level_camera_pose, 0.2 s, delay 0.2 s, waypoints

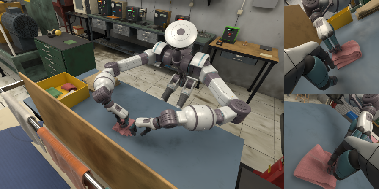R -97 774 675, 0 100 0, 92 0 -38, 1, tips 22 48 152, 29 70 154, 5 70 153. L 20 760 592, -20 98 5, 96 21 -20, 24, tips 22 -36 153, 30 -80 154, 6 -81 154. Base. Camera 825, 3 61 79, 100 -5 0
R476694419500600500592500462001t500500500i500500500m500500500 L505690398480598505596521480024t500500500i500500500m500500500 B500500500

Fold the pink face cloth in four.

R476694419500600500593500463000t503525490i500482492m501491496 L505690398480598505596520480024t499500500
